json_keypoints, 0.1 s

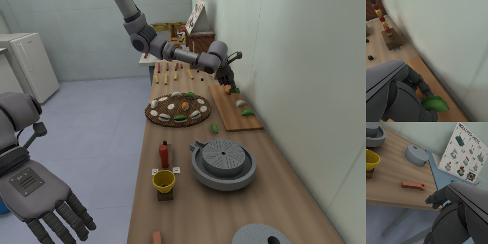R 343 -291 108, 0 0 -100, 100 0 0, 96, tips 15 -12 123, 26 105 124, 5 106 125, -16 106 122, -40 102 103. L 441 533 66, 43 -3 -90, 36 -91 20, 8, tips 15 -30 124, 22 -61 125, 5 -43 69, -12 -41 61, -27 -38 55. Base. Camera 677 -385 483, -42 73 -54, 88 47 -4
{"right": {"points": [342.6, -291.4, 227.7, 284.5, -291.4, 107.8, 400.5, -291.4, 107.7], "thumb": [15.0, -12.0, 123.1], "index": [25.9, 105.4, 124.4], "middle": [5.0, 106.3, 125.3], "ring": [-16.1, 106.2, 121.7], "little": [-39.7, 102.0, 103.2]}, "left": {"points": [389.6, 536.9, 174.6, 445.8, 520.4, 69.0, 435.8, 545.7, 63.3], "thumb": [14.6, -29.6, 124.2], "index": [21.7, -61.4, 125.1], "middle": [5.0, -43.4, 68.5], "ring": [-11.5, -41.0, 60.8], "little": [-27.3, -38.3, 55.4]}, "base": [0.0, 0.0, 0.000]}

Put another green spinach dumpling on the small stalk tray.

{"right": {"points": [342.3, -291.4, 227.8, 284.3, -291.5, 107.8, 400.3, -291.4, 107.8]}, "left": {"points": [375.7, 524.1, 183.6, 425.3, 497.4, 77.2, 423.0, 516.9, 73.1], "thumb": [15.6, -33.4, 123.1], "index": [21.0, -58.9, 124.5], "middle": [5.0, -43.4, 68.3], "ring": [-11.4, -41.1, 61.3], "little": [-27.0, -38.4, 55.3]}}
